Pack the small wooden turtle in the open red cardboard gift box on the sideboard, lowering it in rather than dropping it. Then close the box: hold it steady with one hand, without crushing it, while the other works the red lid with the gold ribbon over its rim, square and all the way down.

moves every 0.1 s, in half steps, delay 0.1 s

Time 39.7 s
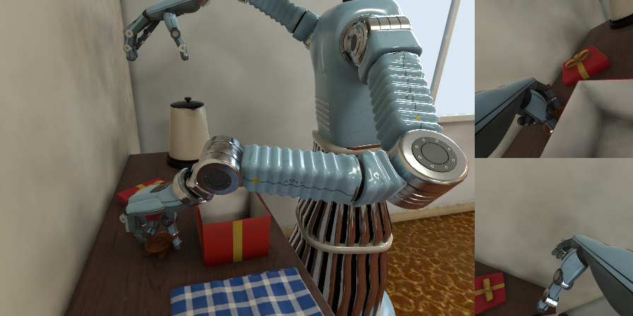C521 R452502432500600500400500500108t516523626i525655627m507655627r489656622l472656603e504449508 L459586364500600500593500463056t516467627i526395628m506394628r491437572l480439562e567542343

Li500505500m500505500
Li500505500m500505500
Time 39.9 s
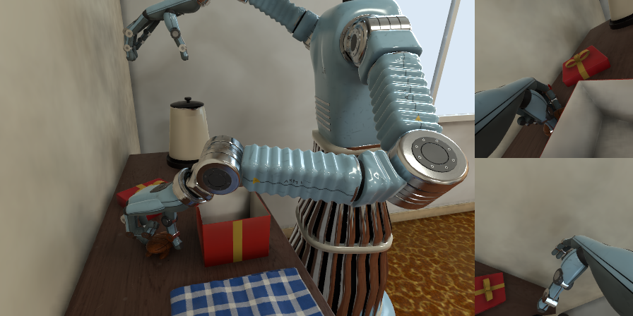C521 R452502432500600500400500500108t516523626i525655627m507655627r489656622l472656603e504449508 L459586364500600500593500463053t516467627i526398628m506397628r491437572l480439562e567542343

Li500505500m500505500
Li500505500m500505500
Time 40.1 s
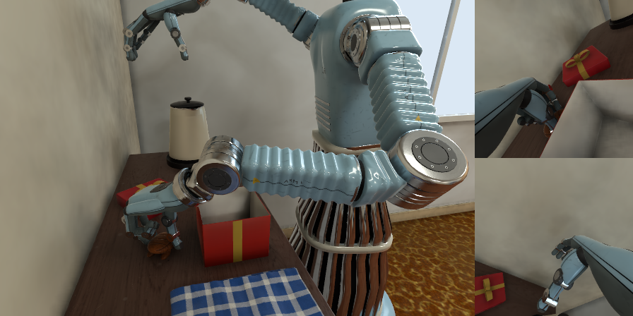C521 R452502432500600500400500500108t516523626i525655627m507655627r489656622l472656603e504449508 L459586364500600500593500463049t516467626i526402628m506401628r491437572l480439562e567542343

Lt500499500i500500499m500500499
Lt500496501i499501499m500500499r500500498l500500499
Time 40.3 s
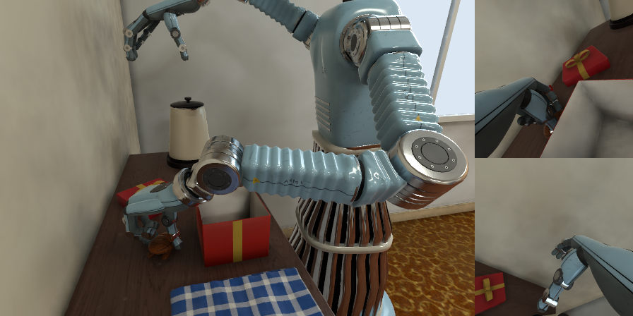C521 R452502432500600500400500500108t516523626i525655627m507655627r489656622l472656603e504449508 L459586364500600500593500463048t516468626i526404628m506403628r491437572l480439562e567542343

Lt500494501m500501498r500501496l501500497
Lt500497501m500501499l501500496
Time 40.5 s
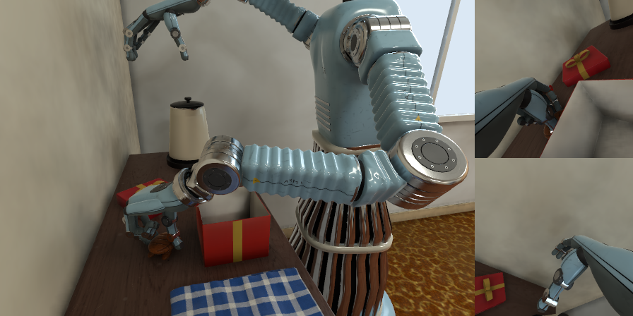C521 R452502432500600500400500500108t516523626i525655627m507655627r489656622l472656603e504449508 L459586364500600500593500463047t516466627i526403627m506402627r491437571l479439562e567542343

Lm500502500r500500496
L502484500m500502500r499500497l500500497
